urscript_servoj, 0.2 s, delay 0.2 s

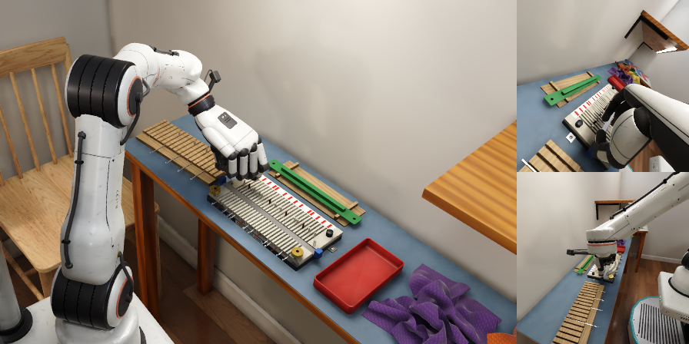R joints -39 14 106 -71 97 94, 524 168 55, 4 -11 -99, 34 -93 12, 10, tips 25 44 155, 25 89 156, 9 62 105, -14 57 94, -30 55 84. Torso joints 339. Base. Camera -182 -648 936, 53 57 -62, 77 -63 8
servoj([-0.6790, 0.2362, 1.8426, -1.2410, 1.6997, 1.6327])
rq_move(237)
set_thumb([0.025, 0.044, 0.155])
set_index([0.025, 0.089, 0.156])
set_middle([0.009, 0.062, 0.105])
set_ring([-0.014, 0.057, 0.094])
set_little([-0.030, 0.055, 0.084])
set_torso([0.339])
set_base([0.000, 0.000, 0.0000])

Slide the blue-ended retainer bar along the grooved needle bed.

servoj([-0.7078, 0.3461, 1.7062, -1.2344, 1.9202, 1.6853])
set_middle([0.009, 0.062, 0.106])
set_ring([-0.014, 0.056, 0.094])
set_little([-0.030, 0.055, 0.085])
set_base([0.000, 0.000, -0.0001])
